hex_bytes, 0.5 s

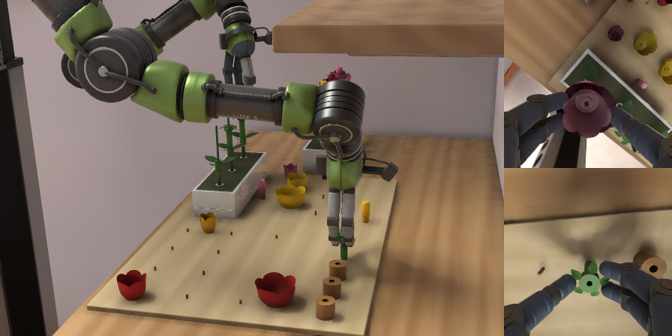R 136 490 1097, 0 100 1, -25 0 -97, 23, tips 0 -20 145, 12 20 146, -12 20 146. L -35 341 1501, -1 100 3, 37 3 -93, 38, tips 0 28 145, 12 -28 147, -12 -28 146. Base. Camera 546, -1 32 95, 100 4 0

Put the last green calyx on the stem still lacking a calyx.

800800800800800800F628008187FD8007EB8058007D47FE80080080080080080098A80084F8028007B18018007B2800800800800
